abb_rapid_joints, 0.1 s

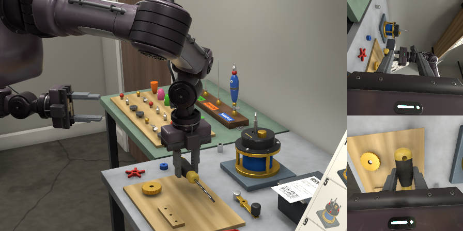R joints 94 90 -124 119 -61 -12 -129, 313 -377 61, 3 5 -100, 90 -44 0, 33. L joints -38 14 -22 120 -34 6 82, 298 -78 161, 51 -86 0, 0 0 100, 49. Torso joints 780. Base. Camera -629 -1207 693, 69 63 -36, 67 -75 -4
T_ROB_R: MoveAbsJ [94.1,90.5,-123.7,119.5,-60.7,-12.3,-128.8], vmax, fine, tool0;
T_ROB_R: g_MoveTo 32.6;
T_ROB_L: MoveAbsJ [-38.0,13.8,-21.6,120.2,-34.4,6.4,81.8], vmax, fine, tool0;
T_ROB_L: g_MoveTo 49.2;
Set_torso [779.9];
Set_base [0.0,0.0,0.0];

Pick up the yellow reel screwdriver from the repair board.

T_ROB_R: MoveAbsJ [94.9,86.1,-121.0,123.7,-65.3,-12.5,-115.9], vmax, fine, tool0;
T_ROB_R: g_MoveTo 0.2;
T_ROB_L: MoveAbsJ [-37.9,13.8,-21.5,120.2,-34.4,6.4,82.0], vmax, fine, tool0;
Set_base [0.1,0.0,0.0];
